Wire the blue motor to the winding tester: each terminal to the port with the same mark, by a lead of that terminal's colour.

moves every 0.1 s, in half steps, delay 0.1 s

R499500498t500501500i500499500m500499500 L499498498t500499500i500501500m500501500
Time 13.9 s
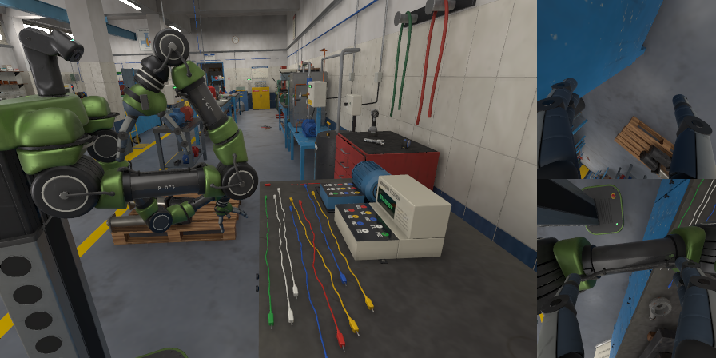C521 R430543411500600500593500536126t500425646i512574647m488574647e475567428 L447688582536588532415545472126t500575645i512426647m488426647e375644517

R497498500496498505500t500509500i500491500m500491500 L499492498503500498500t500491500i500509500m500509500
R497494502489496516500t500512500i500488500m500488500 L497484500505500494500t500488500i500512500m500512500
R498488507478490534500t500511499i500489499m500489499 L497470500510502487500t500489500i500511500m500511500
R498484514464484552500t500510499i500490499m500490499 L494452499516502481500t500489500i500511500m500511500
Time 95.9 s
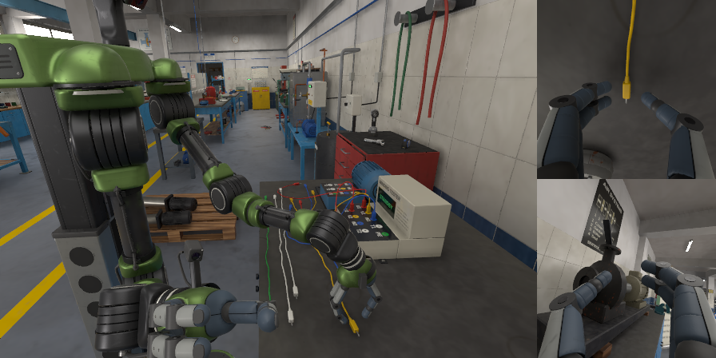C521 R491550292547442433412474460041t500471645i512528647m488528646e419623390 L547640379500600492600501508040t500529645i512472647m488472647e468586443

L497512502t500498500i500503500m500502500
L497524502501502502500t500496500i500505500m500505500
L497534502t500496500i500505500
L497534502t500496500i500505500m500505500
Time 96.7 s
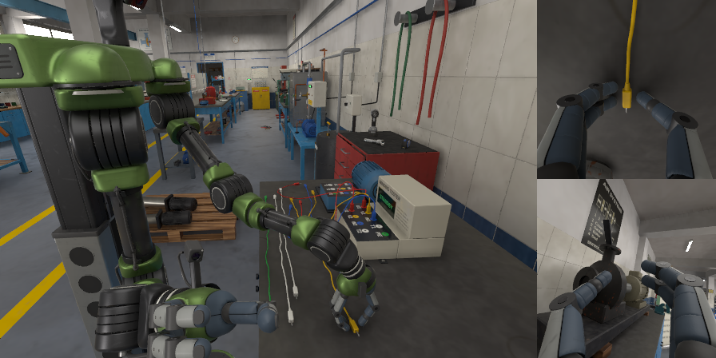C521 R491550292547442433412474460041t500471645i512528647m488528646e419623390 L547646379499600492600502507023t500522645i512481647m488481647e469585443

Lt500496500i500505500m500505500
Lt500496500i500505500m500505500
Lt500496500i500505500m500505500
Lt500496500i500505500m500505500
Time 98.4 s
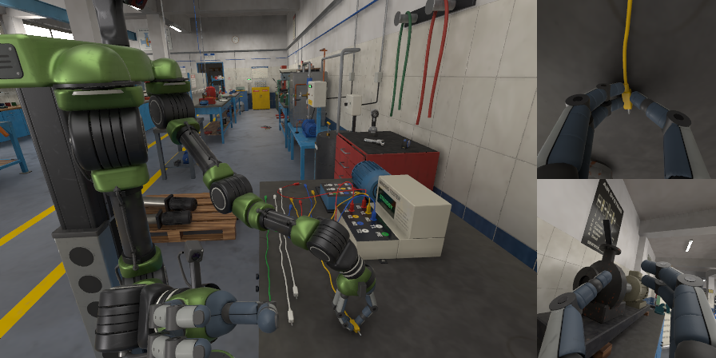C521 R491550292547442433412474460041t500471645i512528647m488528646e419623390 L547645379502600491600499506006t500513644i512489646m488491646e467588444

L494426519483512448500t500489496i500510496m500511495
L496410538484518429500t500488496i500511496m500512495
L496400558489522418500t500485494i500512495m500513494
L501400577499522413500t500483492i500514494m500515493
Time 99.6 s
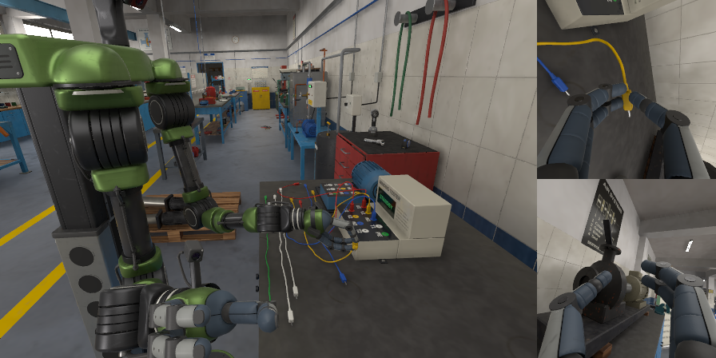C521 R491550292547442433412474460041t500471645i512528647m488528646e419623389 L555611420590543496537418457004t500512643i512492645m488490647e432621482

L521478634574502449500
L523486633576500458500
L523494630579500465500t500489496i500507497m500512495
L525502629582498473500
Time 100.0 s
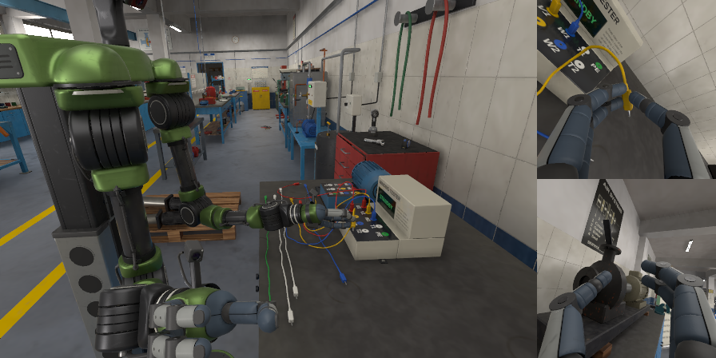C521 R491550292547442433412474460041t500471645i512528647m488528646e419623389 L559607441598518508518436425004t500512644i512492645m488490647e426622490

L526510628583496480500
L531516627580494487500t500489495
L535522626578494494500
L542528626574494499500
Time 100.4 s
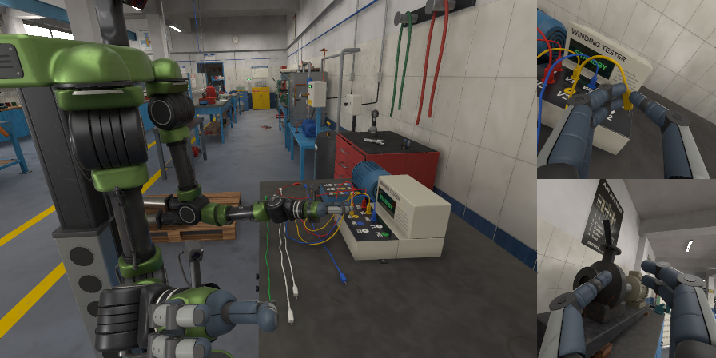C521 R491550292547442433412474460041t500471645i512528647m488528646e419623389 L564609461599504515515473405004t500512644i512492645m488490647e424623493

L548536627571494504500
L551542614560494510500
L550546593547494512500t500487494i500508496m500513494
L542540563530496513500t500485493i500510495m500515493
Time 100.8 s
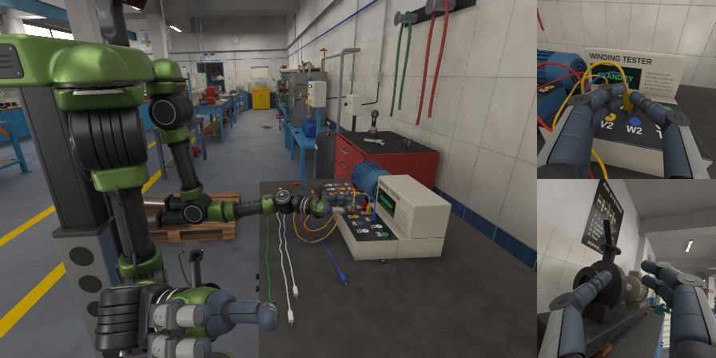C521 R491550292547442433412474460041t500471645i512528647m488528646e419623389 L572615479598501519518508402004t500512644i512492645m488490647e428622495

L532534539518498511500i500511495
L518520521t500487494i500509496m500514494
Lt500489495i500507497m500512494
hold
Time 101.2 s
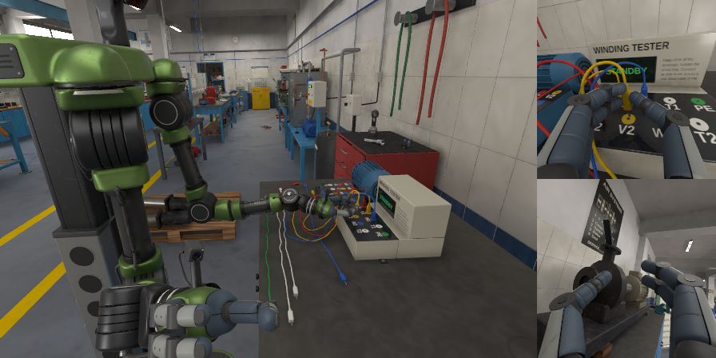C521 R491550292547442433412474460041t500471645i512528647m488528646e419623389 L576620484598504520519517403004t500512644i512492645m488490647e432622495

hold
Lm500512495
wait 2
L500502500503500500500t500487494i500509496m500514494
L500508500507500500500t500486493i500510495m500515493
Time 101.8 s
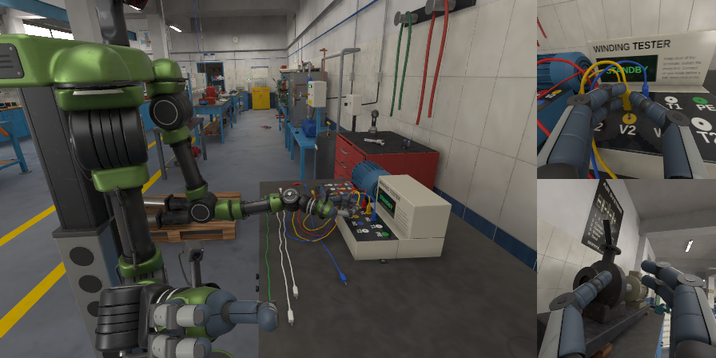C521 R491550292547442433412474460041t500471645i512528647m488528646e419623389 L576620484598504520519517403004t500512644i512492645m488489647e432622495

L500512500t500485493m500516493
L498516501
L498516501
L498516501i500511496
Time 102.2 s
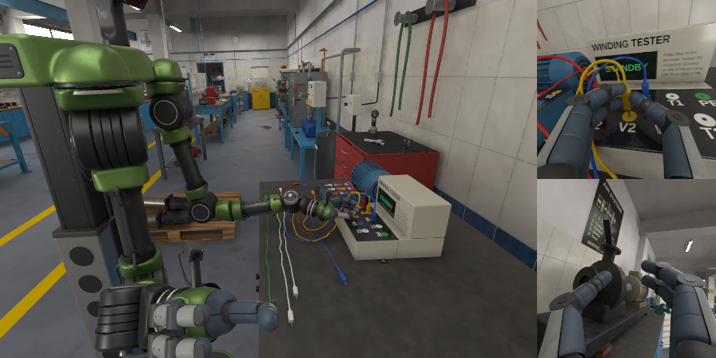C521 R491550292547442433412474460041t500471645i512528647m488528646e419623389 L577622484598503520519520404004t500511643i512492645m488489647e433622495

Lt500485493i500512495m500517492
Lt500482491i500514494m500519491
Lt500480489i500516492m500521489
Lt500479489i500517492m500522489
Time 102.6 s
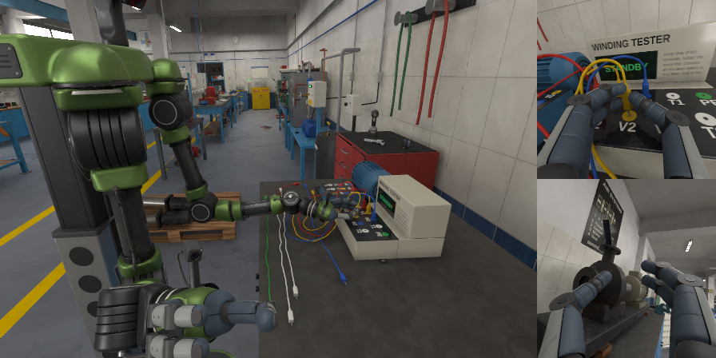C521 R490550292547442433412474460041t500471645i512528647m488528646e419623389 L577622484598502520519520404003t500511643i512491645m488489647e433621495

L496512501
L496512501
hold
L496506501
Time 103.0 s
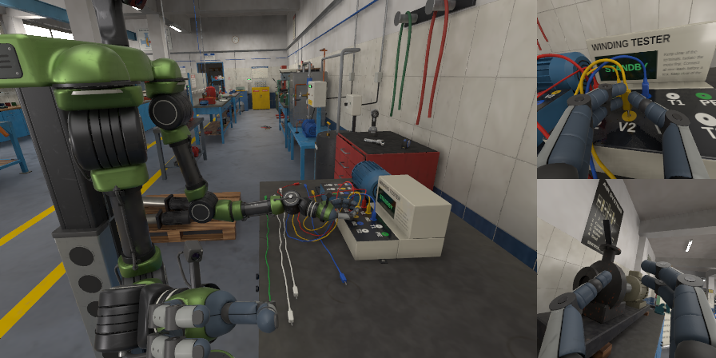C521 R491550292547442433412474460041t500471645i512528647m488528646e419623389 L577622484598502520519520404003t500511643i512491645m488489647e433621495

L496502501
L496494501
L496488501
L496486501
L497484502t500486493i500504498
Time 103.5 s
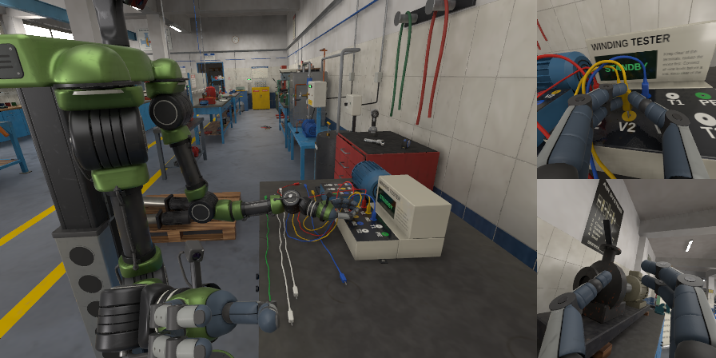C521 R491550292547442433412474460041t500471645i512528647m488528646e419623389 L577622484598504520519520404000t500509642i512499642m488488647e433622495

Lt500489495i500499500m500520490
hold
hold
Li500499501
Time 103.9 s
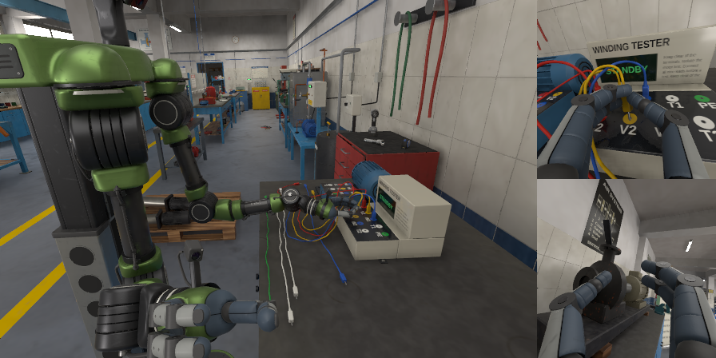C521 R491550292547442433412474460041t500471645i512528647m488528646e419623389 L577620484598504520519520404000t500509642i512498642m488488647e433621495

hold
hold
L497502500503502500500
L496506498506502501500
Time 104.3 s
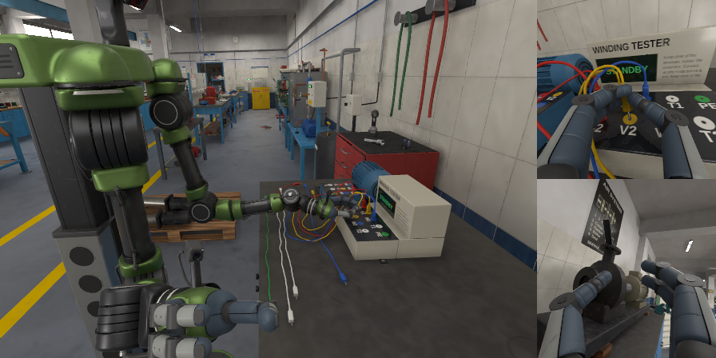C521 R491550292547442433412474460041t500471645i512528647m488528646e419623389 L577620484598504520519520404000t500509642i512498643m488488647e433621495

L496510498
L497514500
L497514500
L498514501
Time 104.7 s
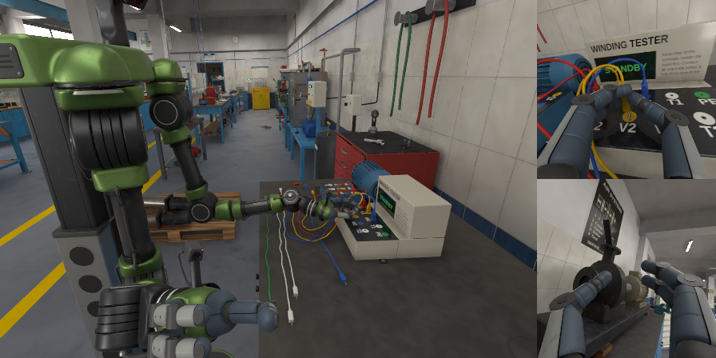C521 R491550292547442433412474460041t500471645i512528647m488528646e419623389 L576622484598504519518523404000t500509642i512498643m488488647e432622495

L498510501i500498502m500521490
Lt500487494i500499501m500522489
Lt500485492i500502499m500524487
Lt500483491i500504498m500526486
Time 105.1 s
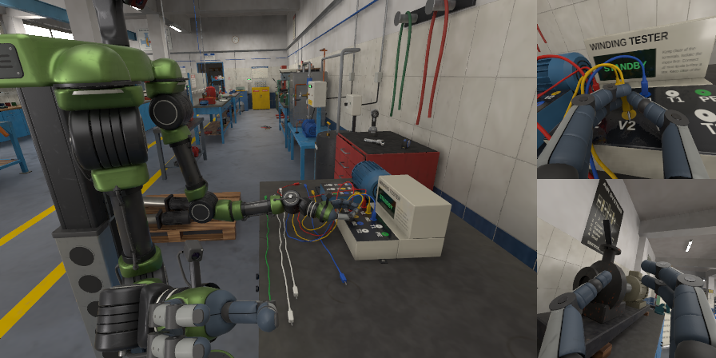C521 R491550292547442433412474460041t500471645i512528647m488528646e419623389 L577623484598503519518523404000t500509642i512498644m488488647e433621495

Lt500482490i500505497m500527485
Lt500481490i500506497m500528485
L494502499
L490486497496498495500
